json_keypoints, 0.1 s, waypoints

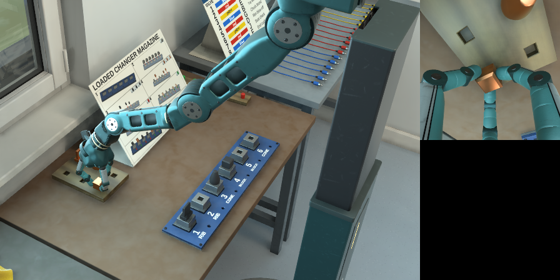R 571 110 43, 0 0 -100, -87 -49 0, 26, tips 0 -23 151, 16 9 150, -20 11 151. Base. Camera -282 1099 1264, 34 -69 -63, -88 -48 5
{"arm": {"points": [571.3, 109.6, 163.5, 591.5, 121.1, 43.5, 551.2, 98.8, 43.4], "thumb": [0.0, -22.8, 151.0], "index": [16.0, 9.2, 149.9], "middle": [-19.6, 11.3, 151.1]}, "base": [0.0, 0.0, 0.000]}

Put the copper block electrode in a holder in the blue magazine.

{"arm": {"points": [571.9, 111.2, 181.0, 584.9, 117.5, 60.9, 558.1, 102.5, 61.1], "thumb": [0.0, -12.7, 146.6], "index": [7.4, 3.4, 145.0], "middle": [-5.6, 3.3, 144.1]}}
